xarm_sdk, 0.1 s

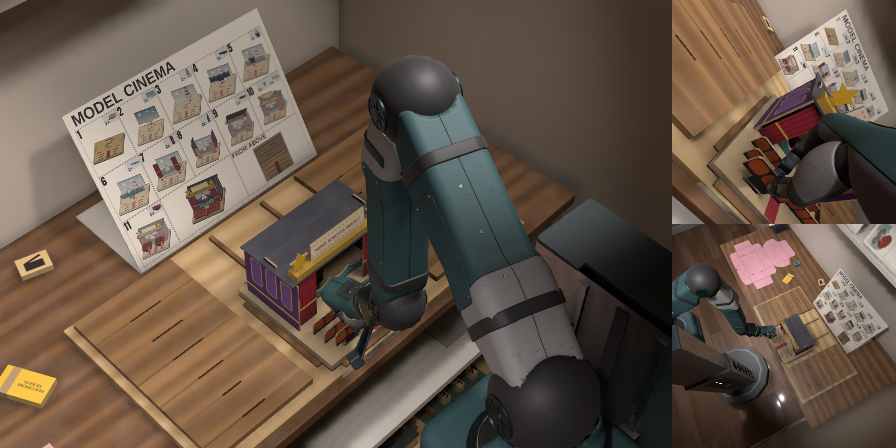R -58 -420 87, -26 -7 -96, 4 -100 6, 0, tips 15 40 124, 16 53 126, 6 45 63. Base. Camera 626 323 1380, -45 -52 -73, -75 66 0
arm.set_servo_cartesian([-57.8, -420.5, 86.8, 176.2, 15.5, 1.5])
arm.set_gripper_position(0)
arm.move_thumb(15.1, 39.7, 124.4)
arm.move_index(16.4, 52.9, 125.5)
arm.move_middle(6.3, 44.7, 62.8)
base.move(0.0, 0.0, 0.0)

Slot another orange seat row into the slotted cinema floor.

arm.set_servo_cartesian([-59.8, -422.9, 85.7, 175.5, 15.4, 0.8])
arm.move_thumb(16.3, 47.7, 122.0)
arm.move_index(17.4, 44.1, 122.3)
arm.move_middle(6.2, 44.2, 62.9)
base.move(0.1, 0.0, 0.0)
